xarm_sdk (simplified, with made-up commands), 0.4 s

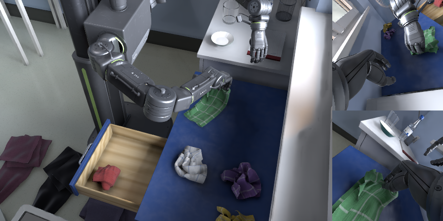R 480 14 179, 4 13 -99, 24 96 14, 0, tips 11 31 105, 14 43 105, 3 43 106, -11 38 102, -24 40 92. L 586 112 293, 0 0 -100, -31 95 0, 28, tips 13 -19 105, 18 -60 105, 3 -60 105, -11 -60 103, -23 -62 92. Base. Camera 606 -992 1217, -23 60 -77, 95 32 -3
right.set_servo_cartesian([480.4, 14.1, 178.9, 172.2, 0.1, 165.8])
right.set_gripper_position(0)
right.move_thumb(10.8, 31.0, 105.1)
right.move_index(14.1, 43.2, 105.4)
right.move_middle(2.6, 43.4, 106.0)
right.move_ring(-10.9, 38.4, 101.8)
right.move_little(-23.6, 40.1, 92.1)
left.set_servo_cartesian([586.4, 112.2, 293.2, -179.9, 0.0, -162.2])
left.set_gripper_position(299)
left.move_thumb(12.6, -19.1, 104.5)
left.move_index(17.7, -59.8, 105.0)
left.move_middle(3.0, -60.3, 105.4)
left.move_ring(-10.9, -59.9, 102.5)
left.move_little(-23.3, -61.8, 92.1)
base.move(0.0, 0.0, 0.0)

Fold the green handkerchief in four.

right.set_servo_cartesian([473.5, -16.5, 196.7, 166.4, 0.0, 164.0])
right.move_thumb(15.1, 56.0, 94.5)
right.move_index(16.7, 30.1, 100.5)
right.move_middle(3.8, 35.0, 101.7)
right.move_ring(-10.8, 38.5, 102.1)
right.move_little(-23.4, 40.9, 92.1)
left.set_servo_cartesian([586.2, 112.1, 293.3, -179.9, 0.0, -162.2])
left.set_gripper_position(306)
left.move_thumb(12.7, -18.9, 104.5)
left.move_index(18.1, -60.2, 105.3)
left.move_middle(3.0, -60.2, 105.4)
left.move_ring(-10.9, -60.0, 102.5)
left.move_little(-23.3, -62.0, 92.1)
base.move(-0.2, -0.1, 0.0)
